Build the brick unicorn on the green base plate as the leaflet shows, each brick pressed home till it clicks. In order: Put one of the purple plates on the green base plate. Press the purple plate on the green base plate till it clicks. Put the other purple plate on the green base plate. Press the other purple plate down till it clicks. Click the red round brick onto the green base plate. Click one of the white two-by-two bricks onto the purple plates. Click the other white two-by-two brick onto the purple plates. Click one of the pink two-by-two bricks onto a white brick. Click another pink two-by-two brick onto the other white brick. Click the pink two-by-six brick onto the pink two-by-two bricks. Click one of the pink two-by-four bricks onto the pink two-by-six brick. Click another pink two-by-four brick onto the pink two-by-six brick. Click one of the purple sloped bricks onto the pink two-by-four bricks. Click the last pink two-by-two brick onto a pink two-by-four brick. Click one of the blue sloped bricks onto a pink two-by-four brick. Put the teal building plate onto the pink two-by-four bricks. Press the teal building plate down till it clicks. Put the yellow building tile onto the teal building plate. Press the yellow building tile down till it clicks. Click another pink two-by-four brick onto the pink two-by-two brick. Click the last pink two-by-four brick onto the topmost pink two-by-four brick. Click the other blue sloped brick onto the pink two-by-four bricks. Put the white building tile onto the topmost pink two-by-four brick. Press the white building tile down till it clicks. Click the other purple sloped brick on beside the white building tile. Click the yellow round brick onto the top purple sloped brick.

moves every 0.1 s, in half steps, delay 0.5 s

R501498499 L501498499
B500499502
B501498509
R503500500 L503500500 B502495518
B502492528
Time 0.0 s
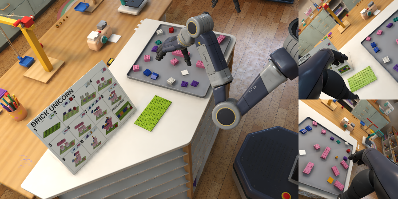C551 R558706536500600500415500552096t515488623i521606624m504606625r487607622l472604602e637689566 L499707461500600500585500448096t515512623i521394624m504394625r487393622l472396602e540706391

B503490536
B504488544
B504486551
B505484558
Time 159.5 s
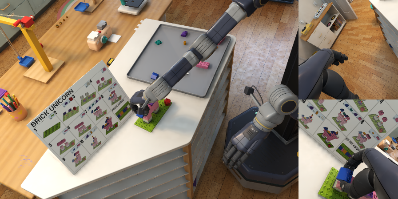C551 R457760438500600500415500552026t515528624i524569625m506569625r490543556l478542551e529717486 L548729368500600500586500552096t515512623i521394624m504394625r487393622l472396602e629728372

R501510504t503528490i498485496m499485495
R501512504i499485496
R503514503
R503514503
R503514503500500500500
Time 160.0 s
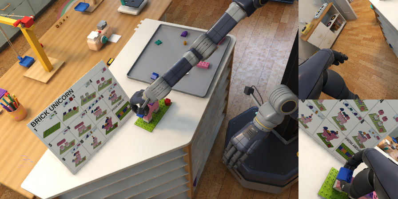C551 R457761438500600501415500553026t515528624i523569625m506569624r490543556l478542551e529718486 L548729368500600500586500551096t515512623i521394624m504394625r487393622l472396602e629728372

hold
hold
R501506504t501515496i499493498m500493498
R501500504t501500500i500499500m500499500
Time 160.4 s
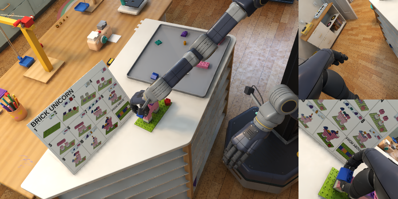C551 R457762438500600500415499552025t515528624i523568625m506568624r490543556l478542551e529718486 L548729368500600500586500551096t515512623i521394624m504394625r487393622l472396602e629728372

R503498503t500499500i500501500m500501500
Rt500498500i500503500m500503500
Rt500497500i500504500m500504500
hold
Rt500497500i500501500m500501500r500499502l500499501
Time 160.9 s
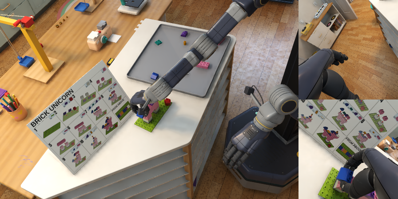C551 R457762438499600500415499552026t515527624i523568625m506568625r490543556l478542551e529718486 L548729368500600500586500551096t515512623i521394624m504394625r487393622l472396602e629728372

R500496503t500495500i500502500m500502500r500499504l500499504
R500484503i500502500m500502500r500499503l500499503
R501472501m500502500r500499506l501499505
R501470501i500501500
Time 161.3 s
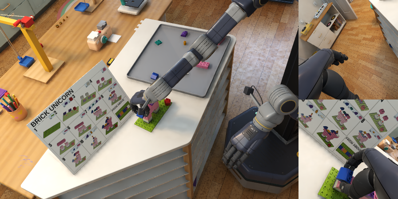C551 R457762438500600501415500553032t515524624i523572625m506572625r490543556l478542551e529718486 L548729368500600500586500551096t515512623i521394624m504394625r487393622l472396602e629728372

R503474503r500499505l500500503
R503484503r500500502l500500502
Rr500500502
hold
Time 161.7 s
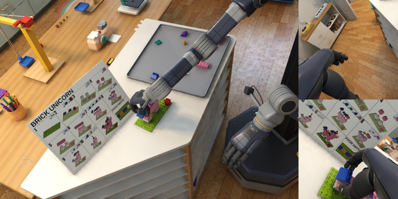C551 R457760438500600501415499553040t515519624i523574625m506574625r490541559l478541554e529718486 L548729368500600500586500552096t515512623i521394624m504394625r487393622l472396602e629728372

R501498501
Rl501499501
Rt500496501i500505501m500496498
Rt500487502i497515502m499483488
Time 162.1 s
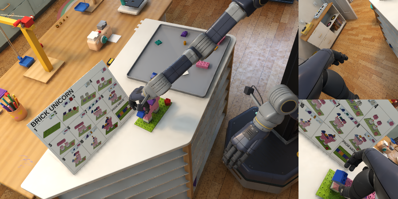C551 R457755438500600501415499552042t515518624i524575625m506575625r490540565l478540558e528717486 L548729368500600500586500551096t515512623i521394624m504394625r487393622l472396602e629728372

Rt500479501i495520501m499471469
Rt500478499i494522498m500476459
Rt500482497i494515496m501488469
hold
Rt500496499m501499494
Ri500501500m500500495
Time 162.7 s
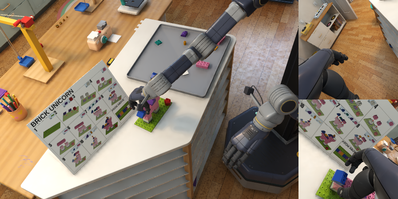C551 R457755438500600501415500552050t515509626i522587627m505562616r490540566l479539560e528717486 L548729368500600500586500551096t515512623i521394624m504394625r487393622l472396602e629728372

hold
hold
hold
hold
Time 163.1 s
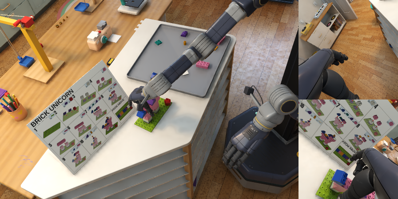C551 R457755438500600501415499552071t515488623i515605623m506543579r490540566l479539560e528717486 L548729368500600500586500551096t515512623i521394624m504394625r487393622l472396602e629728372

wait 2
R503498525500496500500t500506502i500488502
R506498551500490500500t500511501i500483498
R510500576500484500500t500511501i500485496e502552575
R510500590500480500500t500510499i500488487e510554588
R511500600499478499500t500509494i501488485
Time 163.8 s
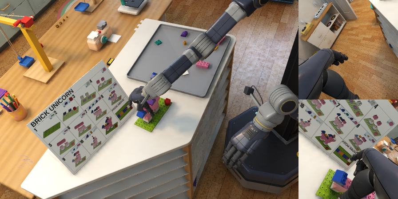C551 R457755438500600501415499552071t515488623i515605624m506544574r490540566l479539560e528717486 L548729368500600500586500551096t515512623i521394624m504394625r487393622l472396602e629728372

R514500606499476499500t500511488i501491489
R514500609500474500500t500511484i500497495
R514500609500474500500t501509489
R514498609501476499500t500505498i501495498m500500499r500500499l500500499
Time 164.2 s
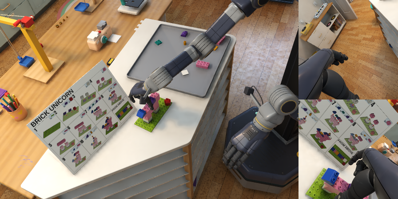C551 R458755447499600501411499546052t515498625i515588622m506544574r490540566l479539560e528724496 L548729368500600500586500551096t515512623i521394624m504394625r487393622l472396602e629728372

R511498609501476499500t500501498i500499500m501500500r500500499l500501500
R511500609500476500500t500501499i500498500m501500500e546524556
R514500609500476500500t500506497i500496499m500500497r500500498l500500498e546520550
R514500609500476500500t500499500i500501500m499500500r500500501l500499500e543516542
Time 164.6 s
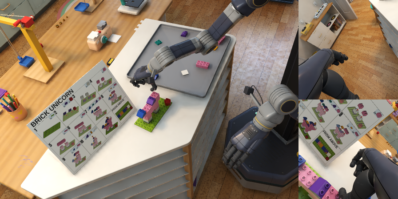C551 R461755470499600500404500530032t516512613i516576608m506544574r490540566l479539560e535736516 L548729369500600500586500551096t515512623i521394624m504394625r487393622l472396602e629728372

R514500609500476500500t500499499i499503501r500500501
R514500609500474500500m500500502l500500501
R513500607500474500500i500502500
R513504607501476499500
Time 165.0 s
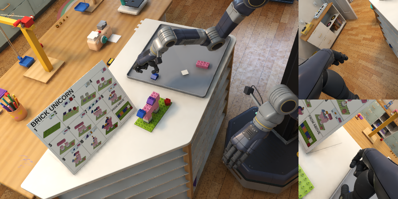C551 R463755494500600500401500511027t516517608i516574607m507544574r490540566l479539559e546743529 L548729369500600500586500551096t515512623i521394624m504394625r487393622l472396602e629728372

R514506609501476499500
R514508609500474500500
R513512607500474500500
R513516607500476500500
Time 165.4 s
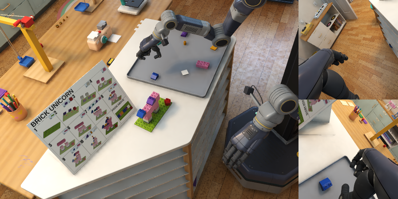C551 R466755517499600500400499493026t516518607i516575608m506544574r490540566l479539559e555746537 L548729369500600500586500551096t515512623i521394624m504394625r487393622l472396602e629728372

R513522604500476500500e502480544
R513534599501476501500
R514546592501476501500
R511548578500478500500
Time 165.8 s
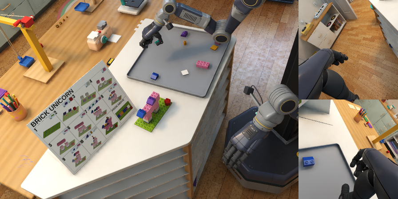C551 R469757541500600500403500474027t516518607i516576607m506544574r490540566l478539559e558746544 L548729369500600500586500551096t515512623i521394624m504394625r487393622l472396602e629728372

R509546562500482500500
R508536547501486501500
R505526532501490501500
R503512517
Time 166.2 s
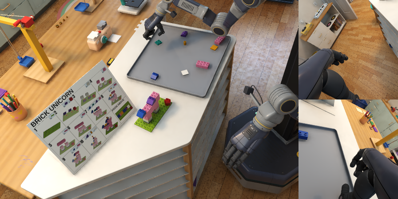C551 R471762564500600500410500457027t516518607i516576607m506544574r490540566l478539559e558741553 L548729369500600500586500551096t515512623i521394624m504394625r487393622l472396602e629728372

hold
hold
hold
R501514499
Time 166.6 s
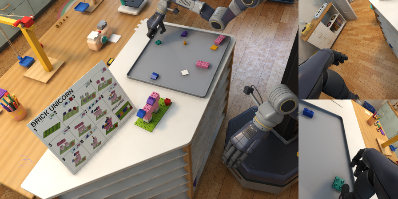C551 R473772578500600499417500444027t516518607i516576607m506544574r490540566l478539559e557737558 L548729369500600500586500551096t515512623i521394624m504394625r487393622l472396602e629728372

R501532499
R501544499
R503546500
R504542499
R501532499
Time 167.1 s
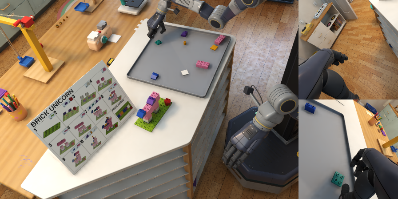C551 R473774580500600500418500443027t516518607i516576607m506544574r490540566l478539559e556737559 L548729369500600500586500551096t515512623i521394624m504394625r487393622l472396602e629728372

R501516499
hold
hold
Rt501504500i500496501
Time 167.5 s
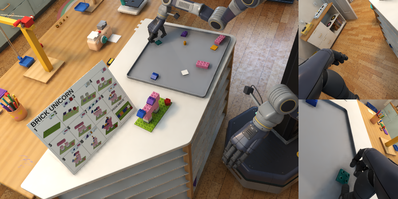C551 R473783580500600500418500443027t516518607i516576607m506544574r490540566l478539559e556738558 L548729369500600500586500551096t515512623i521394624m504394625r487393622l472396602e629728372

Rt501505500
Ri500495501
Ri500495500
R504502501t500501500i500495500
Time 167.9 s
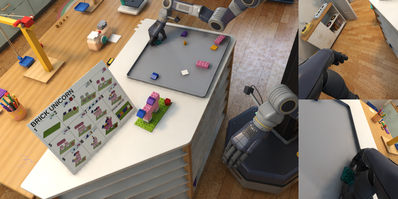C551 R473787580500600500418500443027t516518606i516576607m506544574r490540566l478539559e556738557 L548729369500600500586500551096t515512623i521394624m504394625r487393622l472396602e629728372

Rt500501500i500495500
Rt500503500i500495500
Rt500500499i500499500
Rt500502499i500498499m500500498r500500498l501500499
